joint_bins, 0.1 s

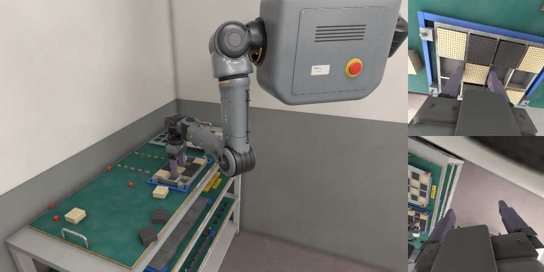R joints 121 22 -123 84 -73 30 149, 560 -173 399, 0 0 -100, 0 -100 0, 94. L joints -16 -3 22 113 22 -97 11, 293 401 48, 0 0 -100, 82 -57 0, 55. Torso joints 536. Base. Camera -725 455 656, 90 -15 -41, -18 -98 -3

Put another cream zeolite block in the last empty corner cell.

128 128 128 128 128 128 128 255 128 130 128 132 128 123 129 150 128 128 128 128
